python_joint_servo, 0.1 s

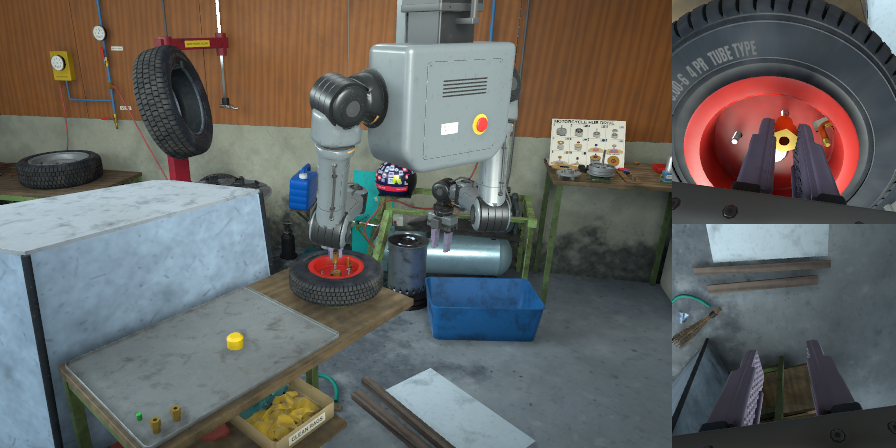R joints -14 -9 32 106 -52 -90 -81, 299 -340 112, 1 0 -100, -98 -18 -1, 40. L joints 11 -1 -48 85 68 -99 139, 391 39 143, 0 0 -100, -36 -93 0, 19. Torso joints 642. Base. Camera -940 876 837, 79 -50 -35, -54 -84 -1
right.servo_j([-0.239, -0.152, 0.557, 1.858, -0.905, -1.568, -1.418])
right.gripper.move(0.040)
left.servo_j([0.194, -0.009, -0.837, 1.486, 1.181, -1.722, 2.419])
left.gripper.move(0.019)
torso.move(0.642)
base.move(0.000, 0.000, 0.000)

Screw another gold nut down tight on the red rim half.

left.servo_j([0.155, -0.051, -0.774, 1.458, 1.165, -1.649, 2.378])
left.gripper.move(0.000)
